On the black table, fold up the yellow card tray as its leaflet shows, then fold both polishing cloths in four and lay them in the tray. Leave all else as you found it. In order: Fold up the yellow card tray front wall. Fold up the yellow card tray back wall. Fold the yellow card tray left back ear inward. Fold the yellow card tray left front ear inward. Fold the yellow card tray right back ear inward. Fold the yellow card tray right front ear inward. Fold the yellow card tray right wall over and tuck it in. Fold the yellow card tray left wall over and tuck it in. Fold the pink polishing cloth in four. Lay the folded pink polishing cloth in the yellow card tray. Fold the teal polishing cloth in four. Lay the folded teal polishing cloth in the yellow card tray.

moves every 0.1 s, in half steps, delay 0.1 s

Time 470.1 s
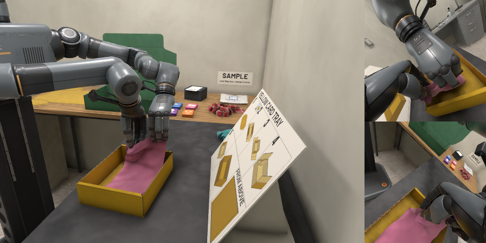C521 R462590427499598482507518598000t516539623i524554625m506555625r487549621e382533379 L483586428498598483507518598000t516463625i524446626m506448626r487453621e450540540

R491500495505506498500 L492502482504510500500e508494478
R488502491508508496500 L486504475507514498500
R489502489509508493500 L485506473509514499500
R489502489509508493500 L483508470509516499500
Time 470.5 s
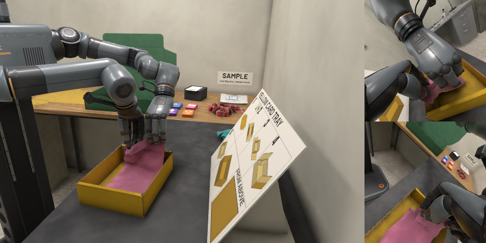C521 R460590426502599487512512598000t516539623i524554625m506555625r487549621e378535374 L481587423498599487516513598000t516463625i524447626m506448626r487453621e452539534

R488504491509508493500 L483510470510518497500
R488504491512510492500 L480512469510518497500
R487504489512510490500 L478514468510520497500
R486506486511510487500m500496499 L476516467512522496500
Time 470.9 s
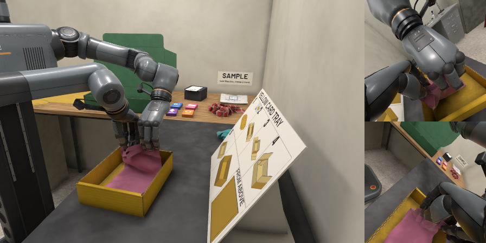C521 R458591424507600494519505598000t516540623i524554625m506555624r487549621e373538370 L477589418498600494528507596000t516463625i524447626m506448626r487453621e453539527

R484510485511510487500 L476518467512522496500
R484514485511510487500i499493497 L474518467510520495500
R486516486511512487500r500499500 L473522469511520493500
R487518484511512487500e455512479 L473524469511522493500
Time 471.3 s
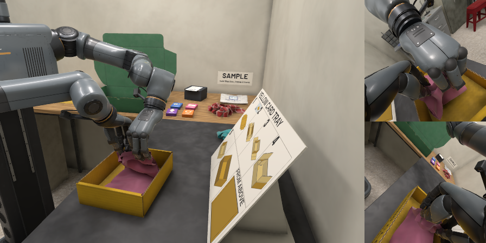C521 R455594421517598502527493596000t516540623i524554625m506554625r487548621e361543364 L471594410502600503544496590000t516463625i524447626m506448626r487453621e453540512

R487518484509510486500e458512482 L475524471511522493500
R489518483509508486500 L476526474511520493500
R493518485509508486500 L479526477509518493500
R495518485509508488500 L480528480508516495500
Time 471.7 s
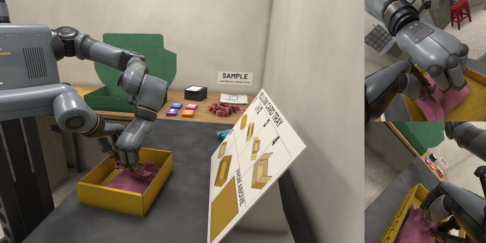C521 R453597418527596507533483593000t516540623i524554625m506554625r487548621e352546361 L466600405508599511557487581000t516463625i524447626m506448626r487453621e451540501

R492518486507508488500 L481528482507514494500
R493518489506506489500 L482528485507512494500
R495516490506506489500 L483526487507512494500
R497514490505504491500 L487522489506510496500
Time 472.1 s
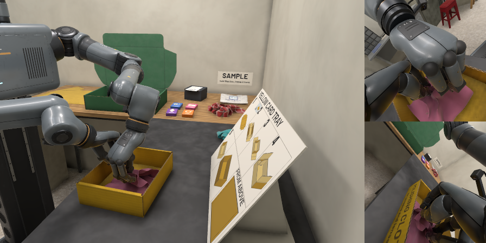C521 R453601416535593511536476590000t516540623i524554625m506554625r487548621e346550360 L463606401513598515564480574000t516463625i524447626m506448626r487453621e449542494

R496512492505502493500 L490520492504508495500
R500508496503502497500 L495512496
hold
L500500500
